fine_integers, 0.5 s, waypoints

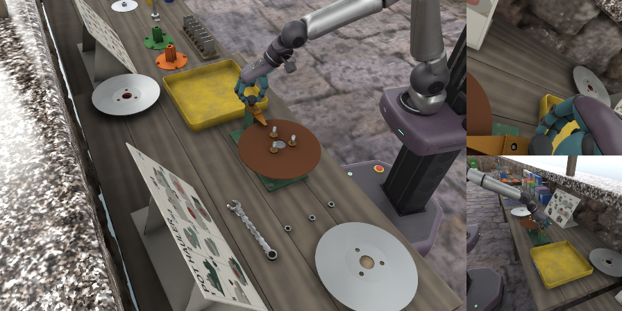R 645 -44 927, 0 0 -100, 99 -12 0, 25, tips 15 26 124, 23 66 124, 5 66 124, -9 40 63, -21 39 57. Base. Camera 916 858 1674, -16 -66 -73, -98 22 1
64504,-4360,92739,-23523,-20816,80,2455,1518,2636,12394,2313,6592,12433,540,6590,12428,-948,3978,6344,-2086,3946,5696,0,0,0

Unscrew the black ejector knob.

64678,-4427,92837,-23553,-20824,39,742,2054,7364,9803,2007,4193,11534,500,4344,11426,-961,3983,5852,-2104,4004,5374,10,-19,-2
